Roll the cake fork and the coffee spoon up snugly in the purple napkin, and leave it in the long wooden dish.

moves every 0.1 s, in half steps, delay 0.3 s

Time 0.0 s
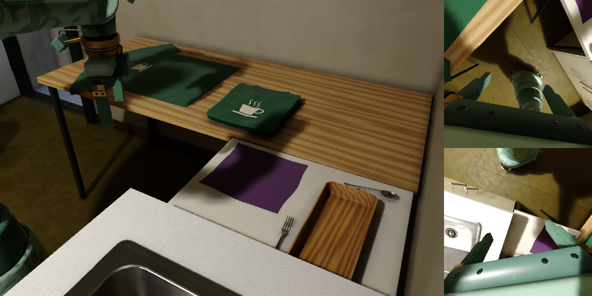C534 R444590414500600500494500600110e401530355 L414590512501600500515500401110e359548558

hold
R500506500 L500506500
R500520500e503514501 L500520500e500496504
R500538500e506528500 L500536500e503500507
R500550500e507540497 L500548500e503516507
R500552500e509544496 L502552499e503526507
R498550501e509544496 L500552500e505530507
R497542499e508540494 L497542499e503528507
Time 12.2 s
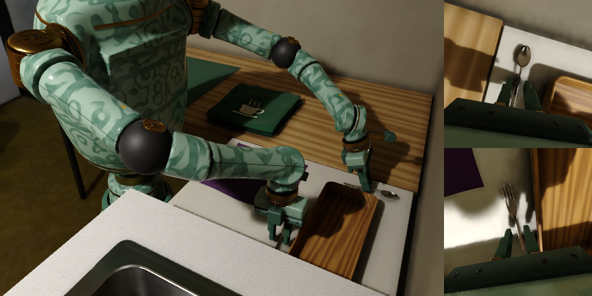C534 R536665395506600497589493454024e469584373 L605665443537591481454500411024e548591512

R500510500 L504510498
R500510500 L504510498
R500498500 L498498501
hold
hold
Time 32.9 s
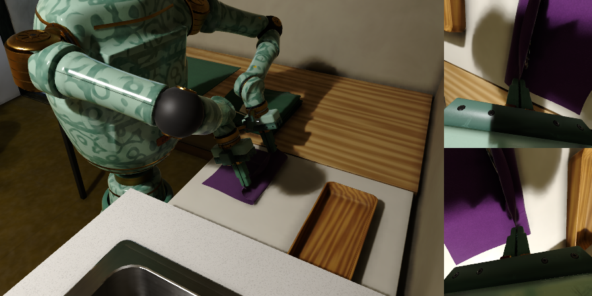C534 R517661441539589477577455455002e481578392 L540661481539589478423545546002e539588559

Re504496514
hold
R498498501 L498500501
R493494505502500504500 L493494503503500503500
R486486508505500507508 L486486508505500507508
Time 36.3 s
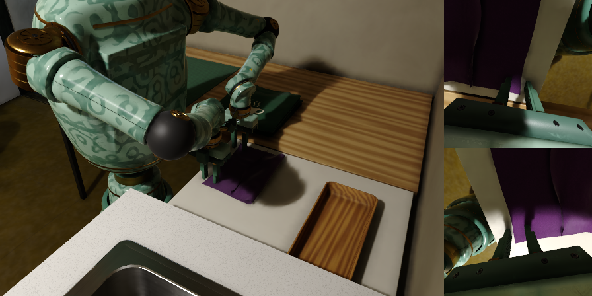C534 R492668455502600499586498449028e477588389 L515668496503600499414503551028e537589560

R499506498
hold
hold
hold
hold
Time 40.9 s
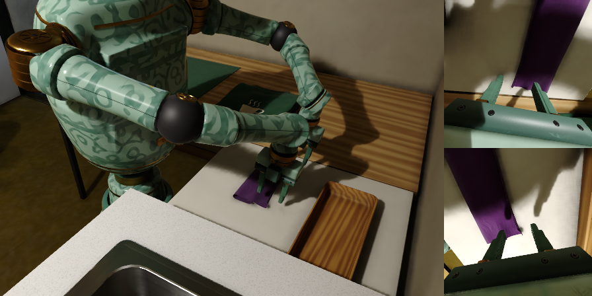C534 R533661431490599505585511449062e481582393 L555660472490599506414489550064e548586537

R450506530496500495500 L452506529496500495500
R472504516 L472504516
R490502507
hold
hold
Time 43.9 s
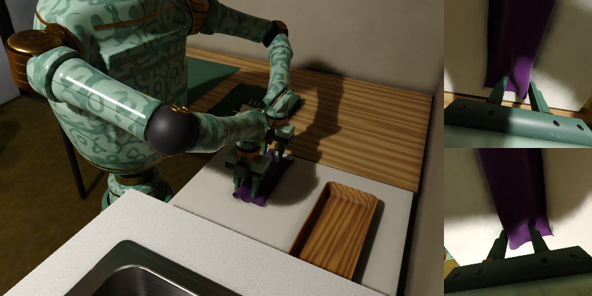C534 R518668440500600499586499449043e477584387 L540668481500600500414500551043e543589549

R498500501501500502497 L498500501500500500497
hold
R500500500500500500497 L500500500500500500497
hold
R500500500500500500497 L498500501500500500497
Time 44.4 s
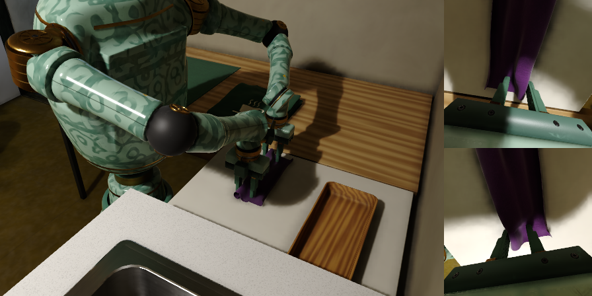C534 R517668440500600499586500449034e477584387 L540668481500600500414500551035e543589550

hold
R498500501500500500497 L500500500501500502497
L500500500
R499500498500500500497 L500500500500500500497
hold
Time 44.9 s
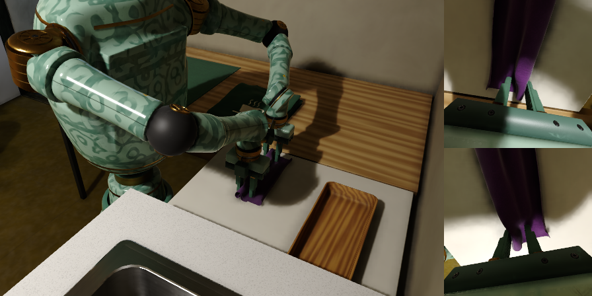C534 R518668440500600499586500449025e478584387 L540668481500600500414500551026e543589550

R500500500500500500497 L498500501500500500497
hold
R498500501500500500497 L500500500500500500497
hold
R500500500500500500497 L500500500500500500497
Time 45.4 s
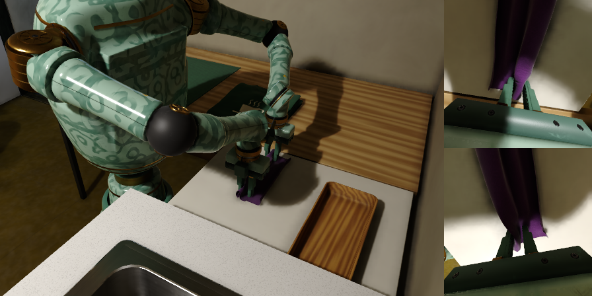C534 R518668440500600499586500449019e477584387 L540668481500600500414500551020e543589550

hold
R498500501500500500497 L498502501500500500497
hold
R500500500500500500497 L498500501500500500497
R500500500
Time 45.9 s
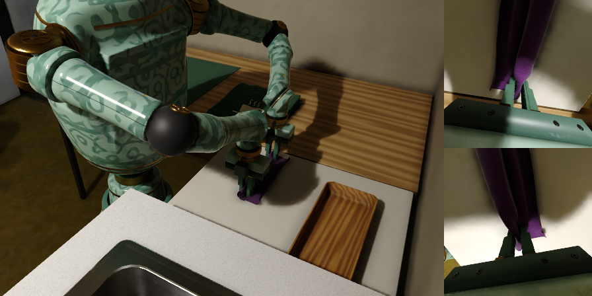C534 R518668440500600500586500449010e477584387 L540668481500600500414500551011e543589550

R500500500500500500497 L501502502500500500497
hold
hold
hold
hold
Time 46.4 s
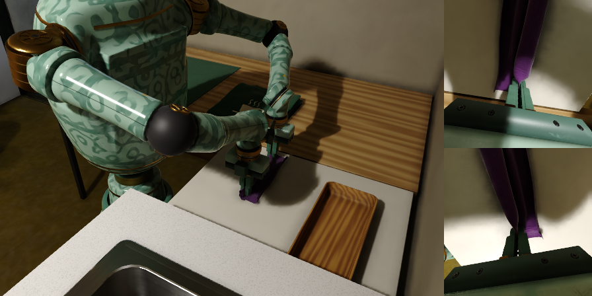C534 R518668440500600500586500449004e477584387 L540668481500600500414500551004e543589550

R497502499500500500507 L500502500502500499507
hold
L500500500500500500500
hold
hold
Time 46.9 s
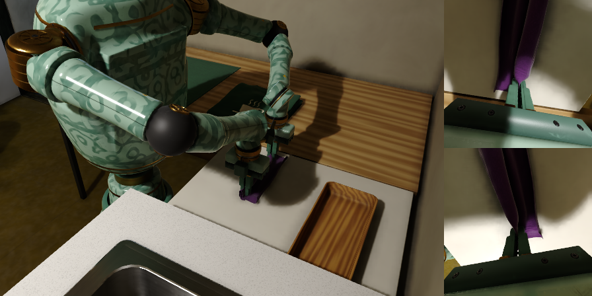C534 R517668440501600500586499449004e477584387 L540668481500600500414500551004e543589549

hold
hold
hold
hold
R502486499 L500488500
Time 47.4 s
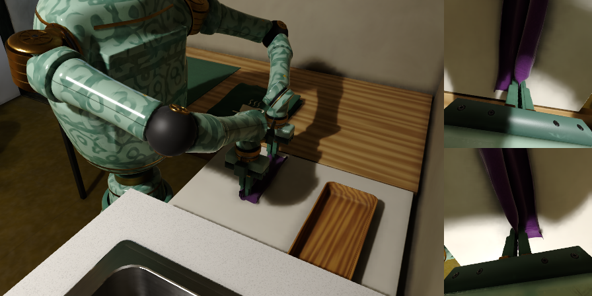C534 R517668440500600500586499449005e477584387 L540668481500600500414500551004e543589549

R504472498 L502474499
R503466497 L504466498
R501470497 L502468499
R500482500 L500480500
hold
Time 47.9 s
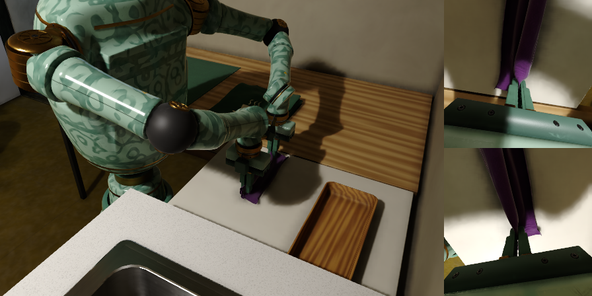C534 R518665440500600500586499449004e478583386 L541665481500600500414500551004e543588550

L500500500
hold
hold
hold
R504478498 L504478498
R508456492 L508458492e508474499
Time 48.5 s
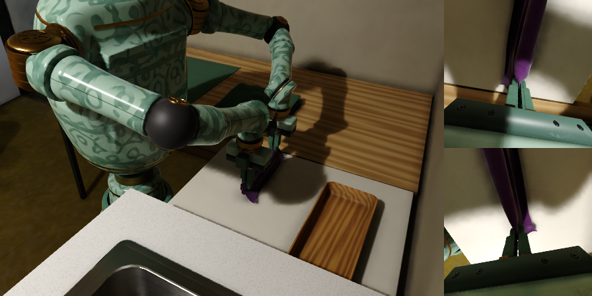C534 R518661440500600500586500449004e478580385 L541661480500600500414500551004e544586550

R513452475 L514452477
R518460455499500498500 L520460459499500498500
R525474435497500497500 L528474438498498494500
R529490425496498495500 L531490424497498493500
R530498418495498493500 L528498418497500493500
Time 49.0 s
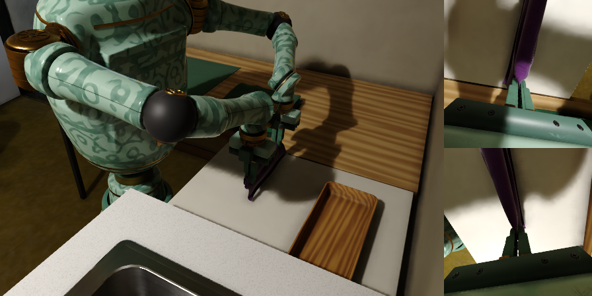C534 R520653436501600500586499449004e478575383 L543653477500600500414500551004e545582549

R530498416497498493500 L530498418495500493500
R528496417497500493500 L530496418495498493500
R528498418495500493500 L530498418495498493500
R528498418496498495500 L532498417497500493500
R530498418496498495500 L533498419497500493500
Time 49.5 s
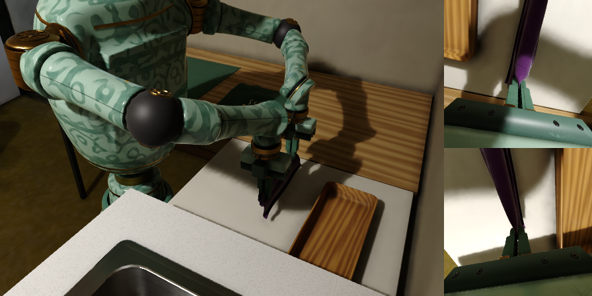C534 R529651415506600497587493450004e473571375 L552651457505600497413506550004e550583532

R532498421495500493500 L534498422494498492500
R535500429494500492500 L538500430493498490500
R539502444493498488500 L542502445492500486500
R543504458491500484500 L545506457491500484500
R545508468489500483500 L545512468490500482500
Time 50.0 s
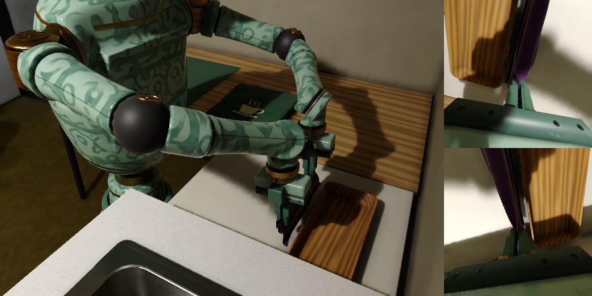C534 R537651396510599494586488451004e469571370 L559650437510599495413511549004e550585512

R542514476489500483500 L544516477490500482500
R533522482491500484500 L536522483491500484500
R527526486492500486500 L529528486492500486500
R524528490493500488500 L524530490492500486500
R522528491495500487500 L522530491493500488500
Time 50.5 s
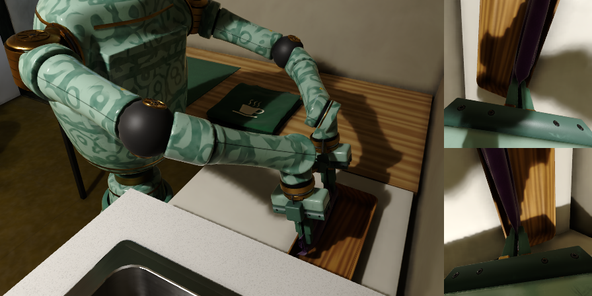C534 R549653383525596486584472453004e470574372 L572653425524596487416527547004e548588503

R521524489495500487500 L524526490492500486500
R521518489492500486500 L524520490491500484500
R523514488491500484500 L524514490491500484500
R519512490491500484500 L522514491494500485500
R504510498491500484500 L504512500493500483500
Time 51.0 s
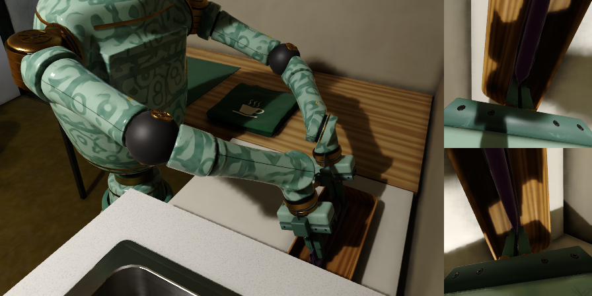C534 R556661380535592480580460455004e471581375 L578661421535592481420540544004e545593501

R486506508492500486500 L487508510491500484500
R484502509494500492500 L485502511493500490500
hold
L500500500
R500500500500500500500
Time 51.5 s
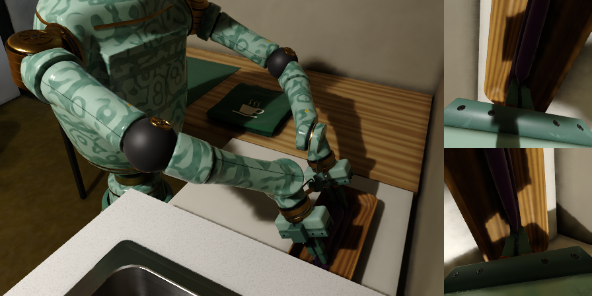C534 R557664379547584474573446459004e470584374 L580664421547584474426554541004e544596503

hold
R498498501
hold
hold
hold
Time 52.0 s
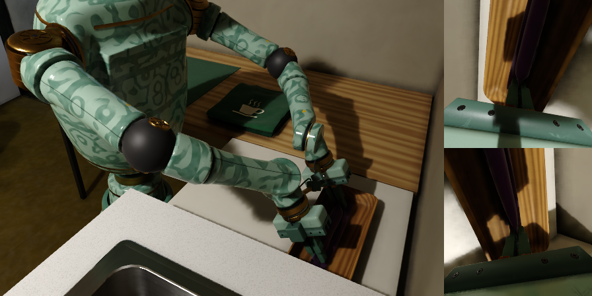C534 R557664379548584473573445459004e470584374 L580664421547584474426554541004e544597504

hold
hold
hold
hold
hold
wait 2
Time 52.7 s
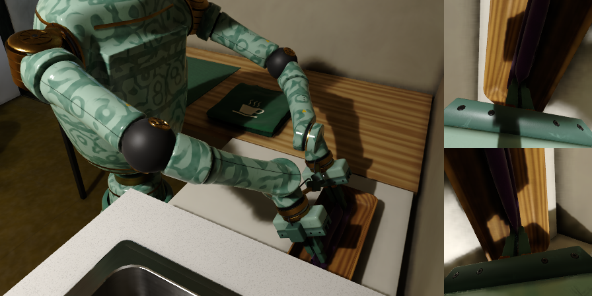C534 R557664379547584473573446459004e470584374 L580664421547584474426554541004e544597504

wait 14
R498498501500500500514 L500498500500500500514
R498496501 L498496501
R496490502 L496490502
R493484503 L493484505
R492480506 L490480507
R489476509 L488476507
R484468509 L484468509e510482513
R482460510 L482460510e513478514
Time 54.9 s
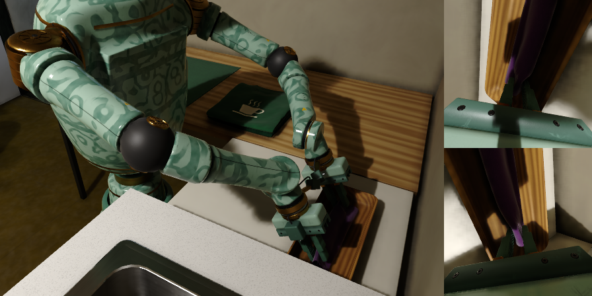C534 R556662380547584473573446459018e469582373 L579662421547584474426554541018e545596505

R478448514 L477448512e514474518
R473436514500500500540 L472438516500500500540
R467426514500500500540 L472426521500500500540
R461424515500500500540 L469424524500500500540
R455422512500500500522 L468422531500500500520
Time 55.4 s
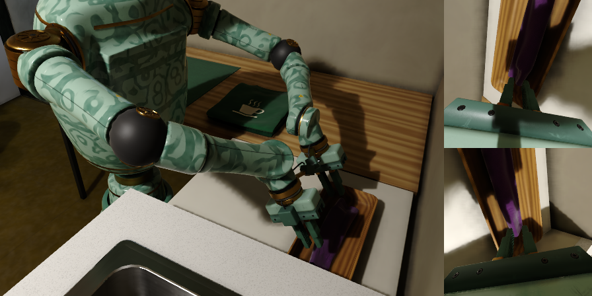C534 R552653382548584473573445459018e467575368 L575653423547584474426554541018e548591509

R453422511 L467422536
R460434508 L474434531
R470454506 L482454523
R484478503 L489478511
R496492500 L497492503
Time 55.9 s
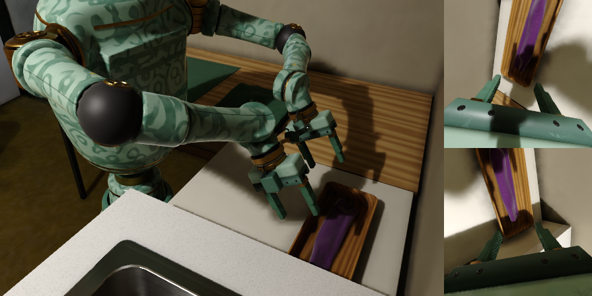C534 R541632385548583473573445459070e460560360 L566632431548584473427555540070e551582518

hold
hold
hold
hold
hold
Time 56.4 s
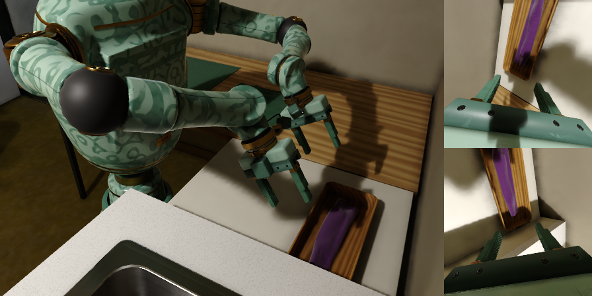C534 R537626386548584473573445459070e457555358 L564626434548584473427555540070e552579520

hold
hold
hold
hold
hold
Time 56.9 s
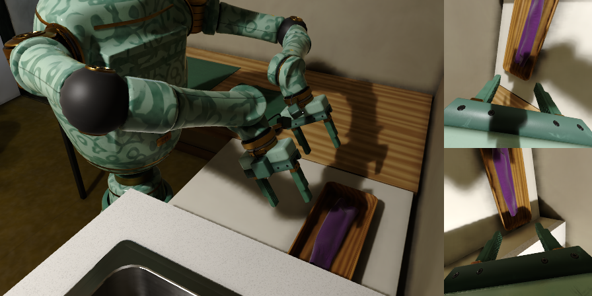C534 R537626386548584473573445459070e458555358 L564626434548584474427555541070e552579520

hold
hold
hold
hold
hold
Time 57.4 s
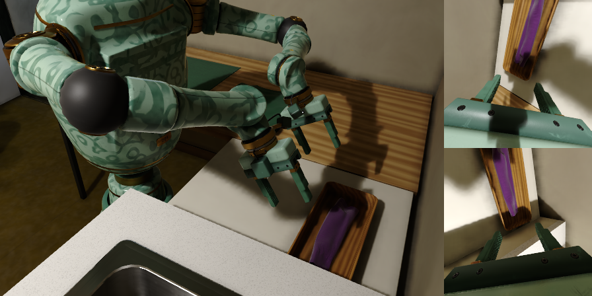C534 R537626386548584473573445459070e458555358 L564626434548584474427555541070e552579520

done
